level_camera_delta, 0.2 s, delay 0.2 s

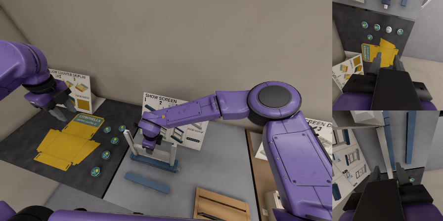R -70 564 261, -9 100 2, -27 0 -96, 46. L -371 352 295, -8 100 2, -28 0 -96, 36. Base. Camera 769, 0 75 66, 100 0 0

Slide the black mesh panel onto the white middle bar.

R500494500500500500500 L500500500500500500500 B500500500
